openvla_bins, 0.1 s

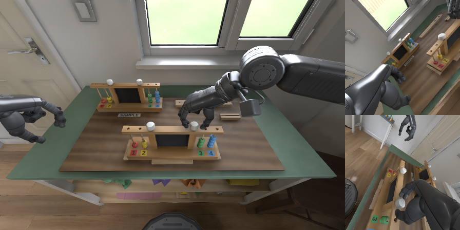R 72 31 399, 1 70 72, -96 -19 20, 35, tips 15 22 124, 23 72 126, 7 72 126, -10 41 66, -22 39 60. L -329 41 330, 0 70 72, -26 69 -67, 37, tips 15 -20 124, 24 -72 125, 6 -73 125, -10 -40 66, -22 -39 59. Base. Head 0 37. Camera 491, 0 -69 -72

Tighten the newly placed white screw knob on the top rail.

128 128 128 127 100 101 94 128 128 128 128 128 128 128 128 128 128 128 128 128 128 128 128 128 128 128 128 128 100 128 128 128 128 128 128 128 128 128 128 128 128 128 128 128 128 128 128 128 128
